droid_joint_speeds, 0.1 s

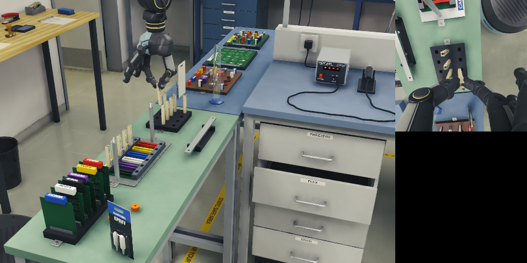R joints 23 36 25 112 -24 37 -112, 668 -36 885, 0 0 -100, -64 77 0, 1, tips 0 -12 175, 30 108 169, 0 12 178, -30 108 169. Torso joints 484. Camera 258 -1472 1470, 32 83 -46, 93 -36 0

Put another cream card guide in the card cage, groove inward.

[-0.12, -0.25, -0.34, 0.16, 0.39, -0.08, 1.08, 1.00, 0.000, 0.000, 0.000, 0.000, -0.028, 0.015, 0.000, 0.000, 0.000, 0.000, -0.027, 0.015, 0.000]
